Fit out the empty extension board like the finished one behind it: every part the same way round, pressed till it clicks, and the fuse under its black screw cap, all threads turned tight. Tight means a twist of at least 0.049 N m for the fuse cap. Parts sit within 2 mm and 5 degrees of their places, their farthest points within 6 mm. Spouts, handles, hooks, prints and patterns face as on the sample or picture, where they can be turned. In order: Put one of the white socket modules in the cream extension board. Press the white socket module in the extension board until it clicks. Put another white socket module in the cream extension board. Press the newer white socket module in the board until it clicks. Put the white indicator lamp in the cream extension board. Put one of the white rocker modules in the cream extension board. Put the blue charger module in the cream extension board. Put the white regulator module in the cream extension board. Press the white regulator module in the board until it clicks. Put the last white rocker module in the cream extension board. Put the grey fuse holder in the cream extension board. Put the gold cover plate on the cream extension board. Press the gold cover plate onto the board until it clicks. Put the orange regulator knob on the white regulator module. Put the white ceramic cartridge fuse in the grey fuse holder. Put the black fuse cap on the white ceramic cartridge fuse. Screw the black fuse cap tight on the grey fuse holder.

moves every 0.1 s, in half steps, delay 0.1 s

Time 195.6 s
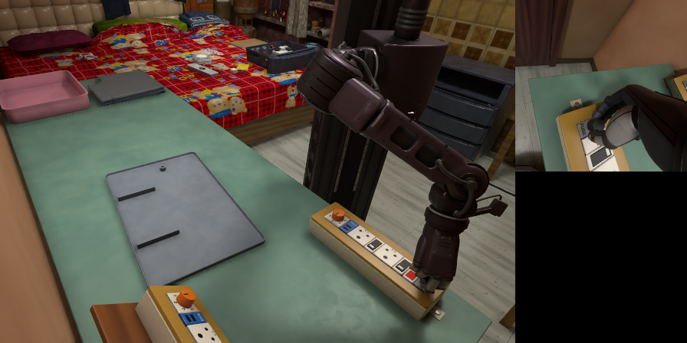C535 R585625344509595529472530409014t512525605i520551605m505552605r491535547l482535543e533548382

R499500504502578500500t503511497r500501499
R501500504502544500500
R502500502
R502500502500502500500
hold
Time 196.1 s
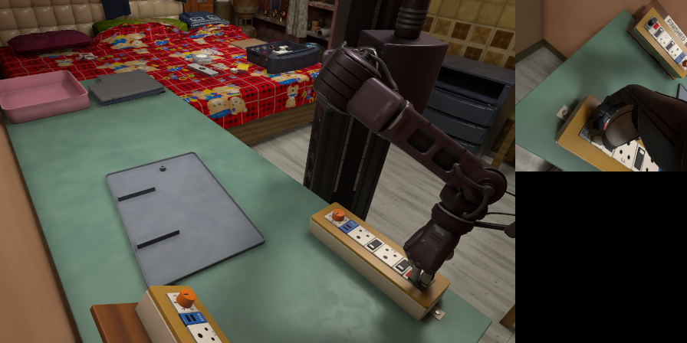C535 R585625344525595517422531446014t513525605i520551605m505552605r492536547l482535543e539547380

Rt502510497
Rt501505499i499498499m500498499
Rt500499500i500501500m500501500
Rt500498500i500502500m500503500
Rt500496500i500504500m500505500
Rt500493500i500508500m500507500r500499502l500499502
R502498500t500495500r500499503
